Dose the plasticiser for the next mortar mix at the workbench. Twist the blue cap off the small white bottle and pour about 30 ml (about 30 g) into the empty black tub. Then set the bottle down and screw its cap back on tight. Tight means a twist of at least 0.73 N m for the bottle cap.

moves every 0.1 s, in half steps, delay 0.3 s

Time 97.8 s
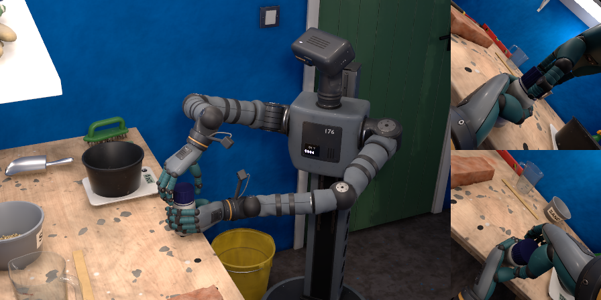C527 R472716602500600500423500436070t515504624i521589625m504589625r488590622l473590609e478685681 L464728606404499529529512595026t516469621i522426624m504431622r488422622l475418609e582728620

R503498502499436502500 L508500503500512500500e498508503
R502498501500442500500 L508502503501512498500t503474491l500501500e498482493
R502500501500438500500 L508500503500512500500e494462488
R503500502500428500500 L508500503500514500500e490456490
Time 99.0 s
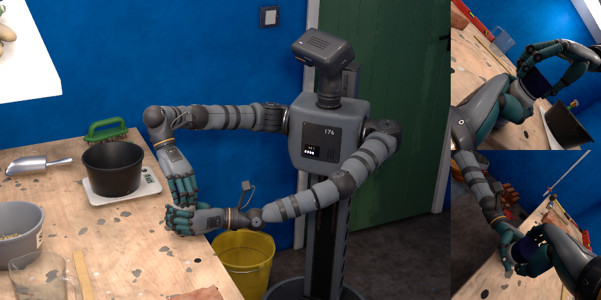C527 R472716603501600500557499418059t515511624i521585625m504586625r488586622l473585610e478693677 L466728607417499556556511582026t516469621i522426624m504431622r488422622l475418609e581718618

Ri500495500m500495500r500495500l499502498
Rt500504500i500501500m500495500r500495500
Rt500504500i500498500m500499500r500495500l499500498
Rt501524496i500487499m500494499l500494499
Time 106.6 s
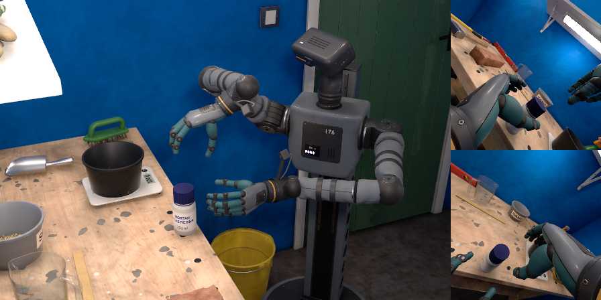C527 R478688612474597494406474479075t515502624i521591625m504592626r487592621l473593608e491664682 L493712601402499520520511597086t515504624i521403625m504403625r488402622l472402606e609714604

R504498501 L502500501
L500500500
R504500501
hold
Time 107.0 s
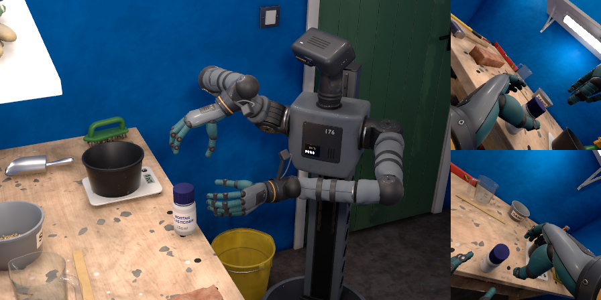C527 R478688612474597494406474479075t515502624i521591625m504592626r487592621l473593608e491664682 L493712601402499520520511597086t515504624i521403625m504403625r488402622l472402606e609714604

hold
hold
hold
hold
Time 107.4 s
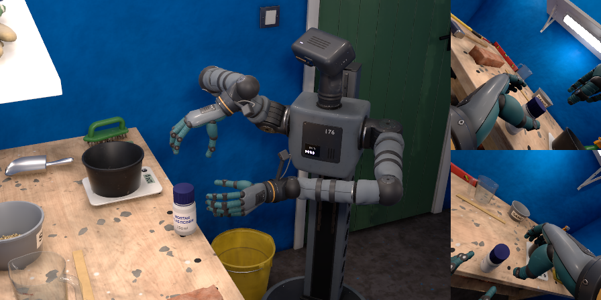C527 R478688612474597494406474479075t515502624i521591625m504592626r487592621l473593608e491664682 L493712601402499520520511597086t515504624i521403625m504403625r488402622l472402606e609714604

hold
hold
hold
hold
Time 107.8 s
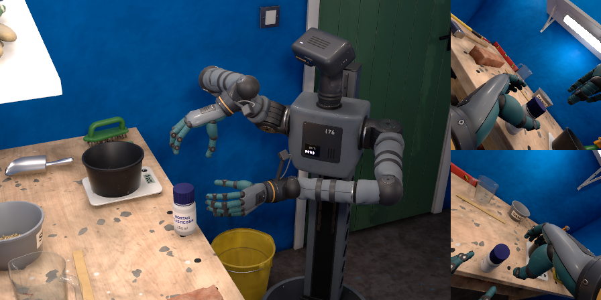C527 R478688612474597494406474479075t515502624i521591625m504592626r487592621l473593608e491664681 L493712601402499520520511597086t515504624i521403625m504403625r488402622l472402606e609714604

hold
hold
hold
hold
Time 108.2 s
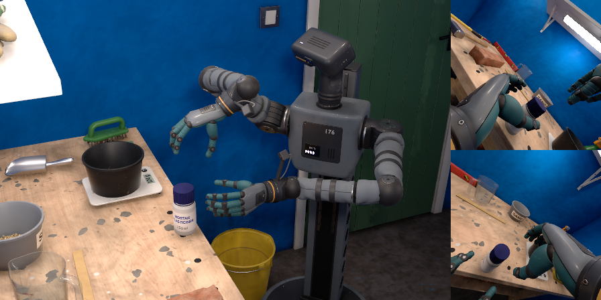C527 R478688612474597494406474479075t515502624i521591625m504592626r487592621l473593608e491664681 L493712601402499520520511597086t515504624i521403625m504403625r488402622l472402606e609714604

hold
hold
hold
hold
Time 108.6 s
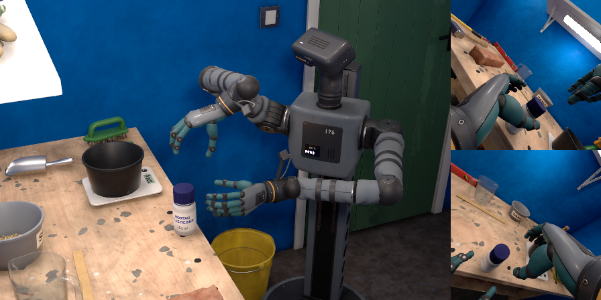C527 R478688612474597494406474479075t515502624i521591625m504592626r487592621l473593608e491664681 L493712601402499520520511597086t515504624i521403625m504403625r488402622l472402606e609714604

done
